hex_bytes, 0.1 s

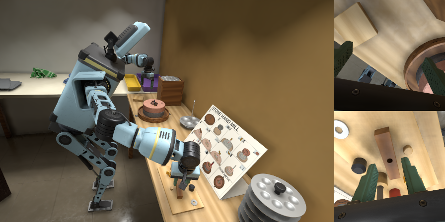R 129 619 540, -2 97 22, -100 -2 0, 38. L -118 511 1451, 0 100 0, 74 0 -67, 110. Base. Camera 1476, 5 45 89, 99 -11 0

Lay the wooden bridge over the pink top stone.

7FD801841800800800A73800800800800800800000800800800
